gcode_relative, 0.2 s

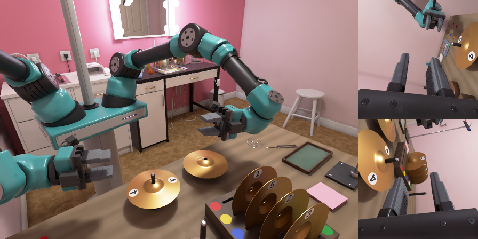R 606 -204 154, 50 87 -5, 3 4 100, 38. L 695 67 193, -34 -93 10, -3 -10 -99, 30. Camera 1029 -353 471, -65 62 -44, 69 72 -2

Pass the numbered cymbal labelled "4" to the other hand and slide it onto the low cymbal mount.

M2
